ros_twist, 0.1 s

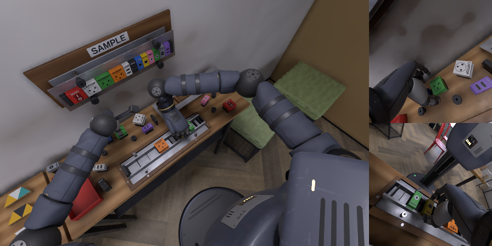R 469 -21 51, 1 0 -100, -99 -10 -1, 25, tips 15 19 124, 15 73 125, 6 45 63, -10 43 56, -22 42 51. L 618 202 75, 0 0 -100, -100 -6 0, 44, tips 15 -6 124, 15 -87 125, 6 -43 74, -10 -40 66, -22 -39 59. Base. Camera 181 132 711, 41 -25 -88, -54 -84 -2

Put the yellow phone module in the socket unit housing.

right_twist: {linear: {x: -0.004, y: -0.004, z: -0.015}, angular: {x: 0.00, y: 0.00, z: 0.00}}
right_gripper: {position: 0.010}
right_thumb: {thumb_x: 0.000, thumb_y: 0.000, thumb_z: 0.000}
right_index: {index_x: 0.000, index_y: 0.000, index_z: 0.000}
right_middle: {middle_x: 0.000, middle_y: 0.000, middle_z: 0.000}
right_ring: {ring_x: 0.000, ring_y: 0.000, ring_z: 0.000}
right_little: {little_x: 0.000, little_y: 0.000, little_z: 0.000}
left_twist: {linear: {x: 0.000, y: 0.000, z: 0.000}, angular: {x: 0.00, y: 0.00, z: 0.00}}
left_gripper: {position: 0.045}
left_thumb: {thumb_x: 0.000, thumb_y: 0.000, thumb_z: 0.000}
left_index: {index_x: 0.000, index_y: 0.000, index_z: 0.000}
left_middle: {middle_x: 0.000, middle_y: 0.000, middle_z: 0.000}
left_ring: {ring_x: 0.000, ring_y: 0.000, ring_z: 0.000}
left_little: {little_x: 0.000, little_y: 0.000, little_z: 0.000}
cmd_vel: {linear: {x: 0.000, y: 0.000}, angular: {z: 0.00}}
